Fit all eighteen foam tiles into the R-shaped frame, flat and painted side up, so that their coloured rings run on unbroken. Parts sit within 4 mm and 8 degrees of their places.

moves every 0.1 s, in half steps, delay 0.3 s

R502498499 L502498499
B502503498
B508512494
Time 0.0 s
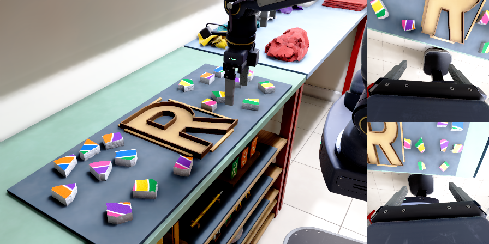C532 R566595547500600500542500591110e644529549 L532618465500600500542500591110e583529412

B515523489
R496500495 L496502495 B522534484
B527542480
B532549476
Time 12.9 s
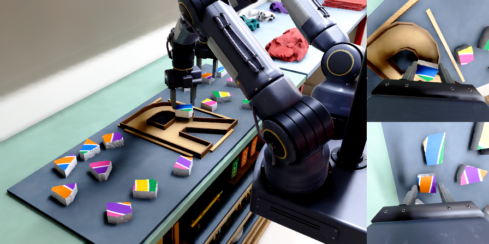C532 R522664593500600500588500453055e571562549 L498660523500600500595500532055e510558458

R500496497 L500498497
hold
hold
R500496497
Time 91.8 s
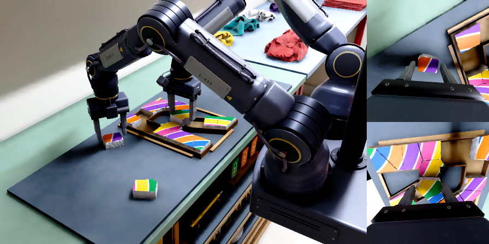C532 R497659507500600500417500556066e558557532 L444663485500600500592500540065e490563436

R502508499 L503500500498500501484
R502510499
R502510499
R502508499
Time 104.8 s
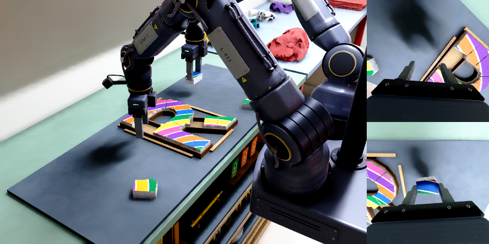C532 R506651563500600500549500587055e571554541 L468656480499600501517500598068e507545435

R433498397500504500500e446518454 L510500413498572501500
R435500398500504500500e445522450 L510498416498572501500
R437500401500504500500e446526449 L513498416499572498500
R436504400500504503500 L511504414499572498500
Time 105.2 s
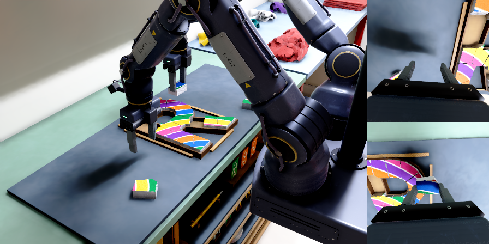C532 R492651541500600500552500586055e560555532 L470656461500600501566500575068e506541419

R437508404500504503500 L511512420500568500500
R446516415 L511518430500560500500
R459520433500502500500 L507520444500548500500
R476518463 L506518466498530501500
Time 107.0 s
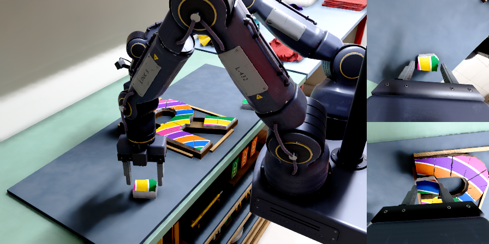C532 R467657504500600500556500583055e539569511 L473662430500600500600500493068e507540398

R503504500500502500500 L503502500
R501510502 L503506500
R501510502 L503508500
R503510503 L503508500
R503508503 L503508500
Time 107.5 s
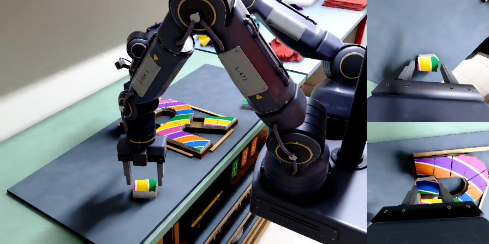C532 R467657504500600500556500583055e539569511 L473662430500600500600500493068e507540398

R503508500 L503508500
R503508500 L503506500
R503510500
R501508502 L503500500498500501484
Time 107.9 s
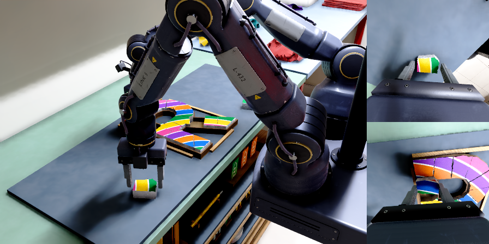C532 R467660504500600500557500582055e539570511 L473664430500600500600500493068e505541399

R501508502
R501508502 L501498502500500500500
R501508502
R500506503500500500510
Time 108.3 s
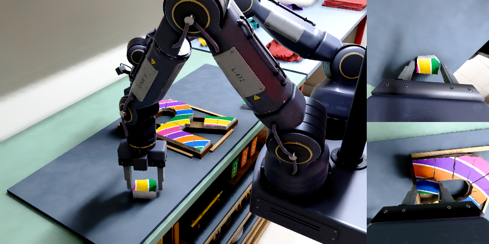C532 R467662504500600500557500582055e538571511 L473665430500600500600500493068e505541399

R501504502500500500509
hold
L503498500500500500496
hold
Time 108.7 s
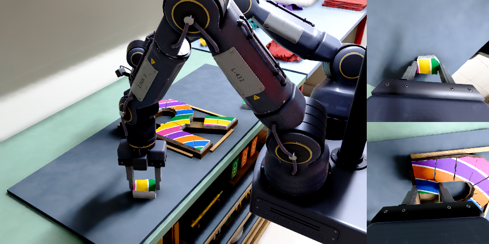C532 R466664504500600500557500582055e537573511 L473665430500600500600500493056e505541400

hold
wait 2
R503476500 L503476500
R504456502500500503503 L504454502
R510454502500496503500 L505442506500496500500
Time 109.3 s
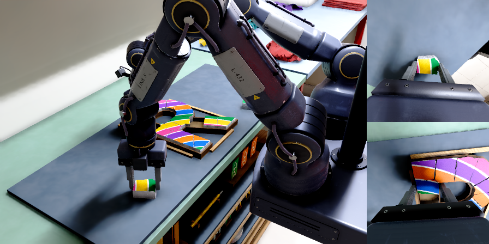C532 R466664504500600500557500582064e537573511 L473665430500600500600500493055e505541399

R519470507500490500500 L510444515500492500500
R545484517500472500500 L520456539500480500500
R574494529500454500500 L530474564500466500500
R596498539500440500500 L539488583500454500500
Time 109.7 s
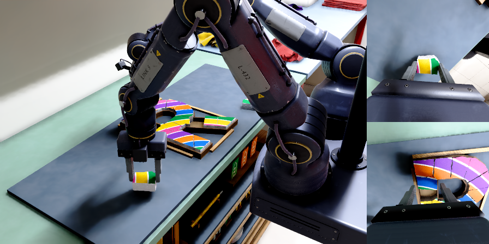C532 R467658505499600500556500583065e540569511 L474658431500600500600500494055e510538397

R606498541500434500500 L542496590500450500500
R610498540500432500500 L542500590500448500500
R613498541500430497500e577464560 L545500593500446500500
R611500542500432497500 L545498593501448502500
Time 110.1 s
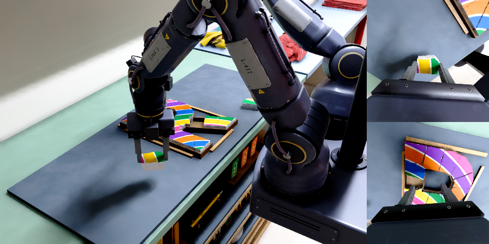C532 R481656510499600500527500596067e549559520 L479651443500600500598500518055e513535401

R611500542500432500500 L545498593501448502500
R610498540500430500500 L544498592503448500500
R610498540502430499500 L544500592502448499500
R611500542502430499500 L545500593502446499500
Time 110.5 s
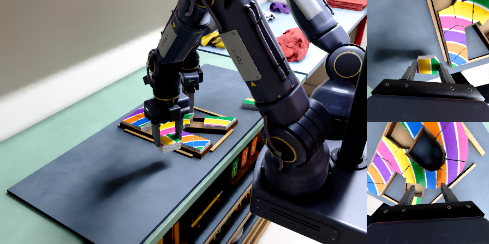C532 R505656519500600500476500597067e566550532 L488651463500600499584501554055e513536415

R610500540500432497500 L544500592500446500500
R610504540500430497500 L544504592501446502500
R607512540500432500500 L542508590501448502500
R591518533500442500500 L536516574503458500500
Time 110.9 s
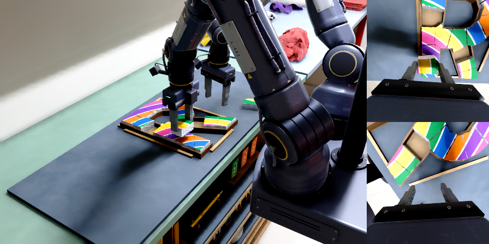C532 R529656528499600500430499572067e585544539 L498652483500600500557500582055e516537431

R573520524502454499500 L528520558502466499500
R546518514502470499500 L517520535502478499500
R522514505500486500500 L509514516500490500500
R507506499500496500500 L503506503501496502500
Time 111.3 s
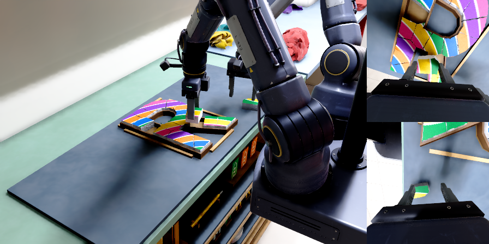C532 R551659537499600500405499530067e603541542 L507654503499600500523501597055e523542447

hold
hold
hold
hold
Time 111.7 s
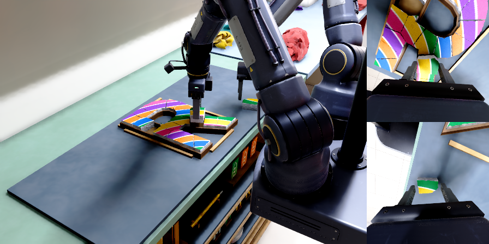C532 R557662539499600500401499516067e606541542 L509657508500600500512500599055e525544453

hold
R497498497 L499500496
L498500494
R499500496
L500498497
hold
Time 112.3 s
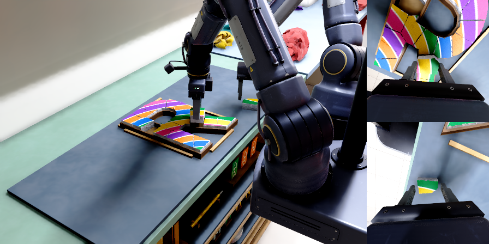C532 R557662539499600500401499516067e606541542 L509657508499600500512500599055e525544453

hold
R502500499 L502500499
R500504497 L500506497
R500506497 L500510497
R500508497 L500510497
R500508497 L500510497
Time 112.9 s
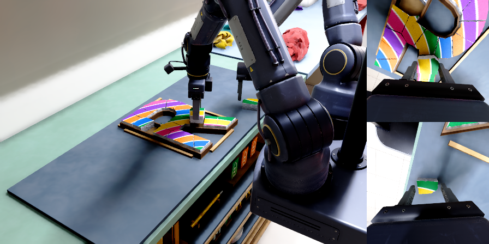C532 R557662539499600500401499516067e605542543 L509657508499600500512500599055e525544453

R500508497 L500510497
R500508497 L500508497
R502506499 L502508499
R502502499500500500484 L502508499
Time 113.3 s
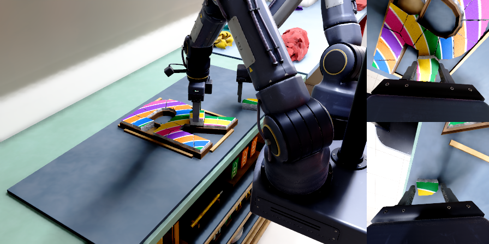C532 R557664539500600500401500516067e604543544 L509659508499600500512500599055e524545454

L500508497
L500510497
L500510497
L500508497500500500510
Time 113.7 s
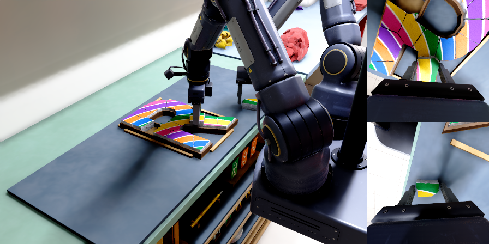C532 R557666539500600500401500516067e603543544 L509662508499600500512500599055e524546455

L500504497502500499509
hold
L500500497500500500500
hold
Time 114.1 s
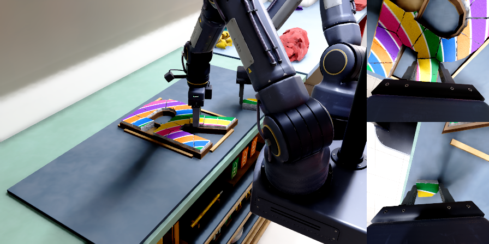C532 R557666539500600500401500516055e603543544 L509664507499600500512500599055e524547456

hold
R500476497 L502476499
R499454496 L500454497
R495444494502504499500 L498442491
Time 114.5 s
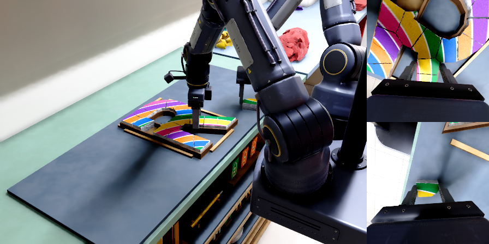C532 R557666539499600500401500516055e603543544 L509665507500600500512500599064e523548457

R484446490500512497500 L491444484
R452458478499532498500 L479452463
R422472461500554500500 L465458438
R402488449500568500500 L456464420
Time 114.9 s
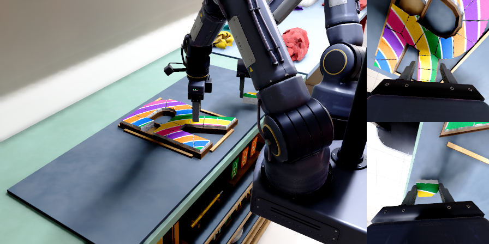C532 R557658539500600500402500518055e607540540 L508656507500600500512500599064e524544452

R390496444500574500500 L450466414
R387498444501578502500 L451480411
R384498444501580502500 L449492409
R383498442501582502500 L449494409
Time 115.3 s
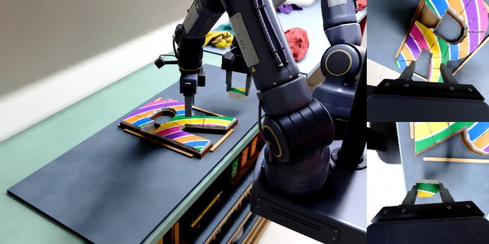C532 R541652531501600500414501552055e598540539 L501647495500600500512500599064e523537439

R384500444501582502500e404532464 L449488409
R386500442500580503500e408534457 L449472409
R390500444498578501500 L452458412
R387504444500580500500 L449450409
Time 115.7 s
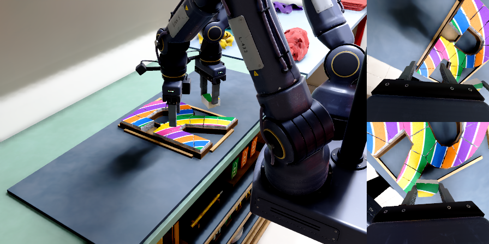C532 R516651520501600500458500591055e576544533 L490644476500600500512500599064e520534425

R389512447501578502500 L449452412
R406518454500566503500 L459458427
R425520464500554503500 L468464441
R455518481501534502500 L482478466
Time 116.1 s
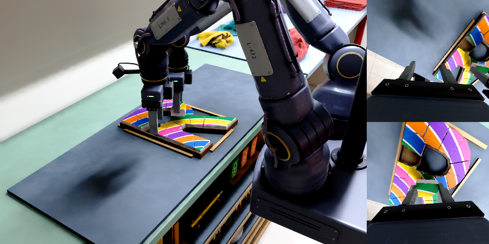C532 R491652507501600500517500598055e556553522 L479636456500600500512500599064e522531410

R481514493501516502500 L493490485
R496508501 L499496496
hold
hold
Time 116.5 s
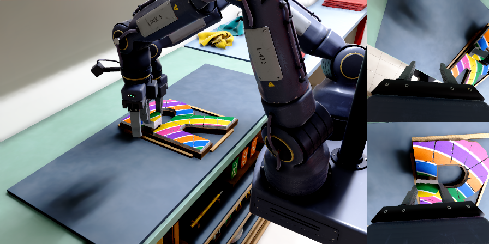C532 R474656499501600500554499584055e543563511 L471629444500600500512500599064e524530402

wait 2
L504498502
R505498503 L505498503
L505498503
hold
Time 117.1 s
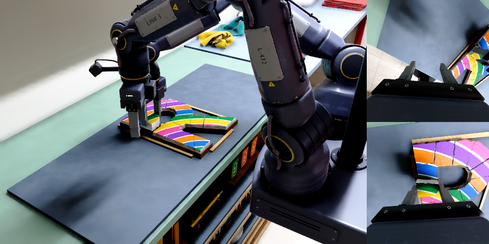C532 R473658499500600500556499583055e542564510 L471629443500600500512500599064e524530402

R503498500
L503498500
R503500500
R501504502498500501500
R501508502
R501510502
